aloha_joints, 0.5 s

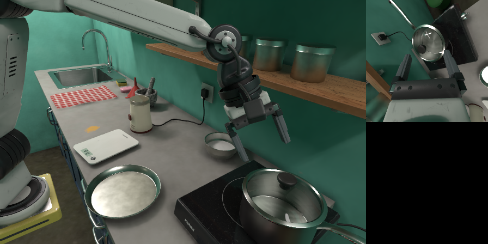R joints 37 15 92 -15 46 -88, 513 -351 319, 26 -43 -86, -79 42 -45, 68. Camera 195 -538 534, 53 72 -46, 81 -58 3
[0.652, 0.254, 1.598, -0.258, 0.810, -1.537, 1.00]

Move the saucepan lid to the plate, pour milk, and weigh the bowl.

[0.587, 0.380, 1.496, -0.329, 0.850, -1.792, 1.00]
